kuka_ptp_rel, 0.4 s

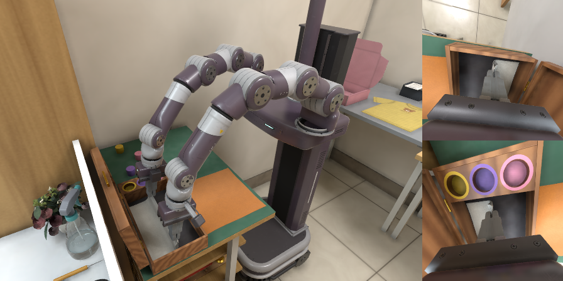R joints -20 68 12 50 -5 42 -66, 601 -2 64, 15 -1 -99, -99 -1 -15, 3. L joints 1 60 14 64 2 32 -92, 600 199 64, 15 -1 -99, 99 1 15, 2. Torso joints 708. Base. Camera 758 668 710, -43 -72 -55, -86 51 1

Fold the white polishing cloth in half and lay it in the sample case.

R: PTP_REL {A1 -0.40, A2 1.80, A3 1.57, A4 1.16, A5 2.72, A6 0.26, A7 -1.51}
R: GRIP(5.1)
L: PTP_REL {A1 0.01, A2 2.11, A3 1.71, A4 0.88, A5 -0.23, A6 0.40, A7 0.02}
L: GRIP(3.8)
